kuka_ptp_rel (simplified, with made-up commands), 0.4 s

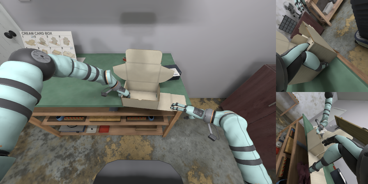R joints -3 32 6 122 103 -70 -39, 392 -213 910, 39 39 -83, 36 76 53, 81, tips 12 -10 103, 18 89 104, 3 90 106. L joints 100 35 -129 73 -15 37 71, 526 94 842, 8 7 -99, 10 99 8, 4, tips 13 -27 103, 18 -43 105, 6 -44 105. Torso joints 266. Base. Head 1 44. Camera 126 0 1389, 65 1 -76, 1 -100 0

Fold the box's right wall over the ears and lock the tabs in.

R: PTP_REL {A1 -7.33, A2 -9.50, A3 5.66, A4 -16.01, A5 17.88, A6 -2.54, A7 -24.52}
L: PTP_REL {A1 -0.13, A2 -0.12, A3 0.03, A4 -0.32, A5 -0.03, A6 0.22, A7 -0.09}
L: GRIP(0.0)
